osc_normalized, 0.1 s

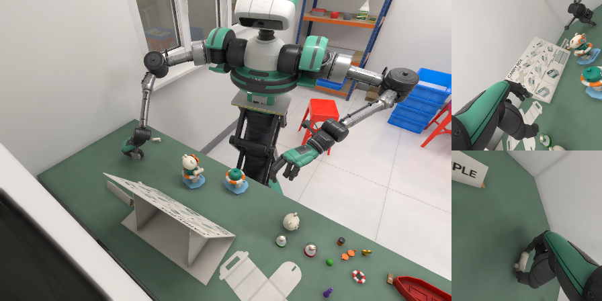R 433 -524 837, -33 -13 -94, 36 -93 0, 27, tips 15 16 124, 15 72 125, 6 44 67, -10 40 59, -21 40 54. L 473 221 1043, 35 -15 -92, -62 70 -35, 60, tips 15 -9 124, 24 -84 125, 6 -84 125, -10 -40 66, -21 -39 60. Base. Camera 983 248 1619, -66 -31 -68, -40 92 -2

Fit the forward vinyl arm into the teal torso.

[-0.003, 0.000, 0.041, 0.000, 0.000, 0.000, 0.74, 0.000, 0.000, 0.000, 0.000, 0.000, 0.000, 0.000, 0.000, 0.000, 0.000, 0.003, -0.006, 0.000, 0.000, 0.000, 0.000, 0.000, 0.000, 0.000, 0.000, 0.000, -0.25, 0.000, 0.000, 0.000, 0.000, 0.000, 0.000, 0.000, 0.000, 0.000, 0.000, 0.000, 0.000, 0.000, 0.000, 0.000, 0.000, 0.000, 0.000]
